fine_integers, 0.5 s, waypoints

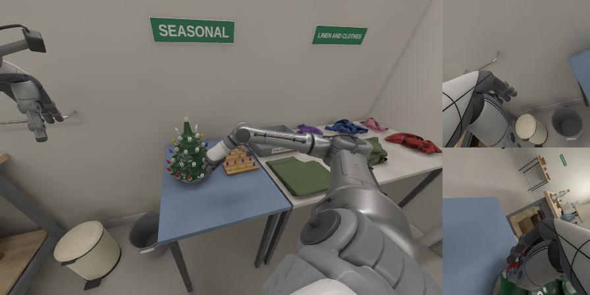R 564 -335 133, 38 3 -92, 3 100 5, 3, tips 17 41 134, 26 63 136, 6 58 134, -11 46 60. L 628 72 444, 0 0 -100, -100 0 0, 104, tips 9 10 133, 25 -112 135, 6 -113 135, -11 -113 131. Base. Head -37 33. Camera 126 -56 592, 67 -51 -55, -61 -80 0
56440,-33523,13273,583,27485,564,308,1701,4103,13376,2623,6296,13574,608,5766,13399,-1076,4622,6019,62815,7204,44365,-22210,22209,45,10370,877,990,13309,2492,-11246,13485,648,-11256,13531,-1139,-11318,13131,0,0,0,-6516,5750

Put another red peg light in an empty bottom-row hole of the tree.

59450,-31008,11751,-1429,26912,270,0,1605,4733,13181,2423,5600,13375,622,5859,13462,-1072,4555,6028,62872,7211,44337,-22217,22216,27,10370,877,990,13309,2492,-11246,13485,648,-11255,13531,-1139,-11318,13131,9,1,2,-6509,5752
